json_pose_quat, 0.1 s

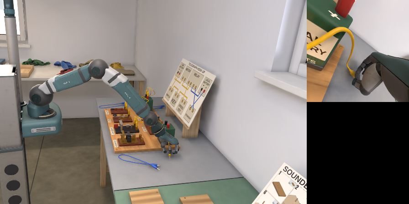R 672 -315 11, 2 -2 -100, 88 -47 3, 0, tips 18 40 105, 20 50 106, 6 43 71. Base. Camera 38 -1443 755, 39 86 -33, 92 -39 7
{"arm": {"position": [0.672, -0.315, 0.011], "rotation": [0.016, 0.857, 0.516, 0.005], "gripper": 0.000, "thumb": [0.018, 0.040, 0.105], "index": [0.020, 0.050, 0.106], "middle": [0.006, 0.043, 0.071]}, "base": [0.000, 0.000, 0.000]}

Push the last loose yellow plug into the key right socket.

{"arm": {"rotation": [0.016, 0.857, 0.515, 0.004], "thumb": [0.017, 0.042, 0.106], "index": [0.019, 0.051, 0.107], "middle": [0.006, 0.044, 0.074]}}
